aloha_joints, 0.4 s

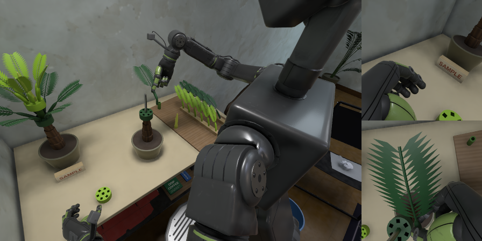R joints 67 33 -50 99 78 -95 111, 491 -64 336, -24 76 -61, 57 -40 -72, 0, tips 15 37 125, 16 58 126, 6 45 62, -10 43 56, -22 42 51. L joints -35 53 2 105 -4 -5 120, 393 375 87, 52 -63 -58, -77 -64 0, 58, tips 15 -11 124, 21 -83 126, 4 -83 125, -13 -84 122, -28 -85 109. Torso joints 450. Base. Camera 28 416 745, 40 -64 -66, -80 -60 9
[-0.619, 0.924, 0.037, 1.827, -0.078, -0.081, 2.101, 0.60, 0.015, -0.011, 0.124, 0.021, -0.083, 0.126, 0.004, -0.083, 0.125, -0.013, -0.084, 0.122, -0.028, -0.085, 0.109, 1.173, 0.583, -0.880, 1.723, 1.368, -1.658, 1.930, 0.00, 0.015, 0.037, 0.125, 0.016, 0.058, 0.126, 0.006, 0.045, 0.062, -0.010, 0.043, 0.056, -0.022, 0.042, 0.051, 0.450, 0.000, 0.000, 0.000]

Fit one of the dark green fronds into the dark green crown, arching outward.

[-0.619, 0.924, 0.036, 1.827, -0.078, -0.082, 2.101, 0.60, 0.015, -0.010, 0.124, 0.022, -0.083, 0.125, 0.004, -0.083, 0.125, -0.012, -0.084, 0.121, -0.028, -0.085, 0.109, 1.205, 0.501, -0.912, 1.652, 1.325, -1.654, 1.941, 0.00, 0.017, 0.050, 0.119, 0.018, 0.045, 0.121, 0.006, 0.045, 0.062, -0.011, 0.043, 0.055, -0.022, 0.042, 0.051, 0.450, 0.000, 0.000, 0.000]
